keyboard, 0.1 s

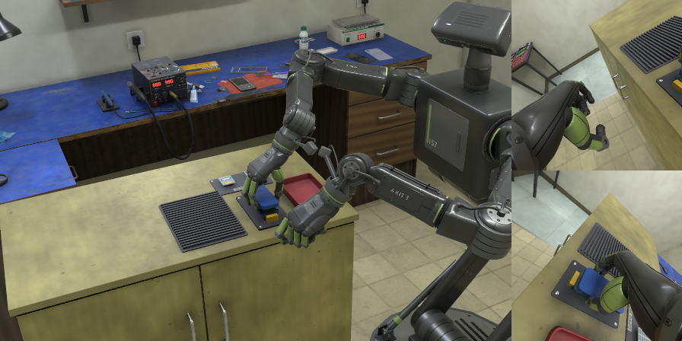R -18 877 1402, 0 100 -1, -92 0 -38, 42, tips 15 19 125, 24 75 125, 7 75 125, -10 42 56, -22 42 51. L 59 860 1197, -7 98 20, 92 -1 38, 29, tips 17 -17 107, 16 -77 107, 6 -44 74, -10 -40 67, -22 -39 60. Base. Camera 918, -2 49 87, 100 5 0

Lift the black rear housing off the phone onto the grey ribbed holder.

R> a1 r3 x15 thumb 0 -2 1 index 0 1 1 middle 0 1 1 ring 0 1 -1
